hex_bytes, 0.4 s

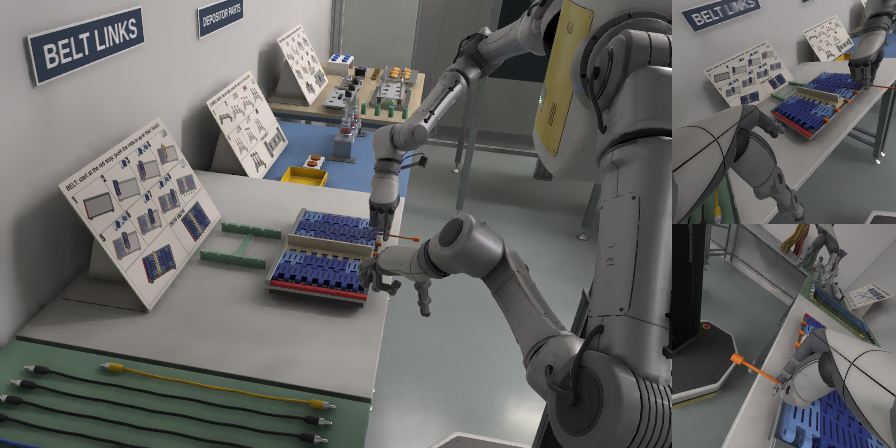R 166 688 1208, 3 100 0, -21 0 -98, 0, tips 17 39 134, 18 57 136, 7 47 72, -11 45 64. L 149 604 842, 4 97 25, 85 10 -52, 104, tips 9 10 133, 26 -110 135, 7 -113 135, -11 -44 71. Base. Camera 729, 3 48 87, 100 -6 0

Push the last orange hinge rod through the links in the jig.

800800800800800800F497F07AA7FA7F385D7FD80080080D8007F9819800800800800800800000800800800800800800800800800800800800800800800
